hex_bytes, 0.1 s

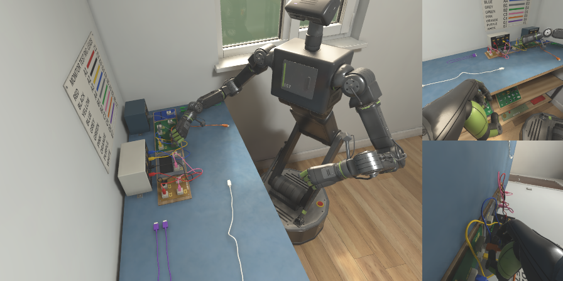R -284 852 1022, -84 50 -19, 20 -4 -98, 4, tips 16 33 107, 18 59 109, 7 45 62, -10 44 56, -22 42 51. L 312 762 650, -7 86 50, 99 0 13, 15, tips 17 -26 107, 17 -68 108, 7 -44 74, -10 -40 66, -21 -39 60. Base. Camera 898, -6 65 76, 100 9 0

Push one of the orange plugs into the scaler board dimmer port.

800800800800800800FFF7FA7E68147F981A813800800800800800800800800800800800800800800800D61800800800800800800800800800800800800800800800800800800
